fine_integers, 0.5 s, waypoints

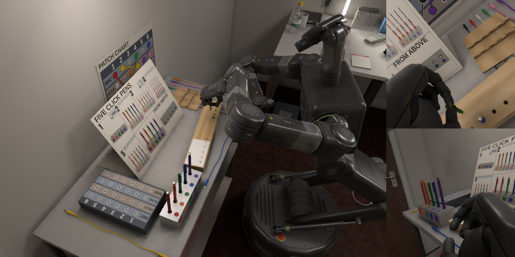R 375 110 855, 3 89 -45, 86 20 47, 4, tips 17 33 106, 18 61 108, 6 43 74, -10 40 66, -21 39 60. L 500 -50 886, 0 0 -100, -97 22 0, 0, tips 17 -36 106, 19 -54 108, 7 -44 65, -10 -41 58, -22 -41 53. Base. Camera 442 915 1695, 10 -71 -70, -99 -14 0
37520,10976,85533,-11697,-19995,-12610,400,1749,3320,10648,1820,6126,10776,629,4314,7409,-977,4010,6647,-2127,3920,5974,49950,-5035,88635,-19556,24574,54,0,1748,-3593,10573,1948,-5420,10756,675,-4408,6451,-984,-4086,5848,-2161,-4057,5282,0,0,0

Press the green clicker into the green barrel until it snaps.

37542,11105,85496,-11712,-20014,-12584,403,1750,3325,10654,1817,6145,10782,614,4390,7443,-970,3950,6609,-2104,3919,6000,55855,6295,92677,-16407,26837,-15,24,1847,-3944,10416,1991,-5088,10592,673,-4407,6487,-985,-4169,5759,-2159,-4140,5192,0,-6,-4
